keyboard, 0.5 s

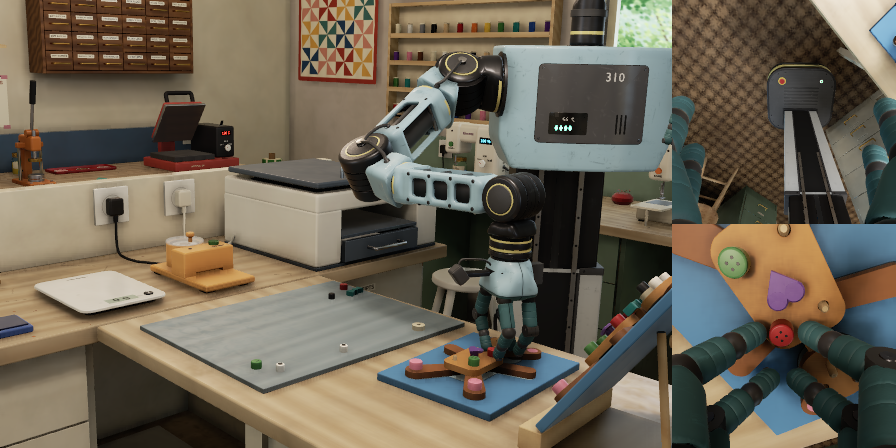R 253 408 1098, 0 100 0, -29 0 96, 19, tips 18 -19 130, 19 17 131, -19 9 130, -19 -11 131. L 568 106 1172, 0 100 0, -100 0 3, 112, tips 19 66 131, 19 -66 131, -19 -66 131, -19 66 131. Base. Camera 455, 0 21 98, 100 -2 0

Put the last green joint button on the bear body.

R> a17 r23 q5 thumb 0 0 1 middle 0 6 1 ring 0 -4 1
